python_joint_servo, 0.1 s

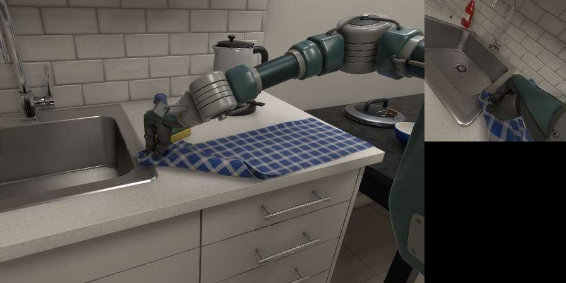R joints 96 0 -106 89 -139 58 -88, 562 245 31, 21 18 -96, 90 35 26, 0, tips 15 33 125, 22 48 125, 5 49 126, -13 48 122, -28 50 109. Torso joints 662. Camera -32 380 354, 81 -39 -44, -41 -91 3
arm.servo_j([1.667, 0.000, -1.857, 1.560, -2.431, 1.004, -1.531])
arm.gripper.move(0.000)
arm.move_thumb(0.015, 0.033, 0.125)
arm.move_index(0.022, 0.048, 0.125)
arm.move_middle(0.005, 0.049, 0.126)
arm.move_ring(-0.013, 0.048, 0.122)
arm.move_little(-0.028, 0.050, 0.109)
torso.move(0.662)

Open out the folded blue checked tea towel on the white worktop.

arm.servo_j([1.666, -0.006, -1.857, 1.553, -2.431, 1.004, -1.532])
arm.gripper.move(0.027)
arm.move_thumb(0.015, 0.023, 0.124)
arm.move_index(0.021, 0.070, 0.126)
arm.move_middle(0.004, 0.073, 0.127)
arm.move_ring(-0.014, 0.070, 0.123)
arm.move_little(-0.029, 0.074, 0.110)
